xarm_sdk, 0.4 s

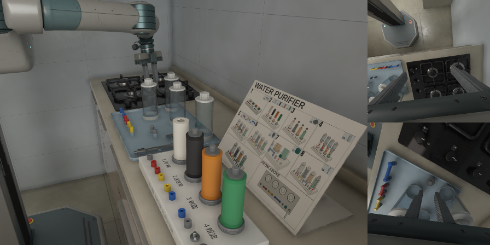R 602 118 128, 5 -14 -99, 94 34 0, 33. L 381 415 452, 0 0 -100, 0 100 0, 128. Base. Camera 239 -1180 532, 34 85 -40, 93 -38 -1
right.set_servo_cartesian([602.5, 118.5, 128.2, -179.7, 8.6, 109.6])
right.set_gripper_position(220)
left.set_servo_cartesian([381.3, 415.3, 451.6, 180.0, -0.1, -179.9])
left.set_gripper_position(850)
base.move(0.0, 0.0, 0.0)

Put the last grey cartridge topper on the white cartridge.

right.set_servo_cartesian([603.4, 125.3, 76.8, -180.2, 8.5, 109.8])
left.set_servo_cartesian([381.2, 415.6, 451.5, 180.0, 0.0, -179.9])
base.move(0.1, 0.1, 0.0)
